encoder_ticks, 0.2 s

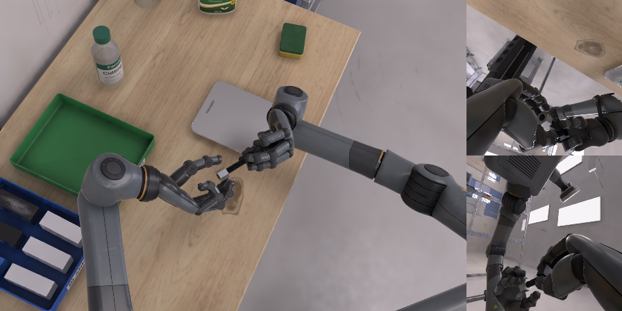R joints 62 4 -51 43 -10 95 24, 494 190 248, -23 96 13, -73 -26 63, 7, tips 17 37 123, 25 61 124, 6 61 124, -14 43 57. L joints 32 89 -35 89 -22 95 -44, 482 255 253, 23 -97 1, 71 17 68, 35, tips 17 -21 124, 26 -72 124, 6 -73 125, -13 -40 66. Torso joints 655. Camera 88 456 1223, 39 -22 -89, -35 -93 8
2753,2090,1465,2535,1930,3126,2324,7,17,37,123,25,61,124,6,61,124,-14,43,57,2416,3060,1645,3055,1792,3130,1547,35,17,-21,124,26,-72,124,6,-73,125,-13,-40,66,655

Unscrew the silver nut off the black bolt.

2598,2127,1497,2760,1979,2887,2538,0,21,60,114,25,48,120,5,51,119,-13,43,57,2275,3201,1741,3166,1799,2957,1279,35,17,-21,124,26,-73,124,6,-73,125,-13,-40,66,655
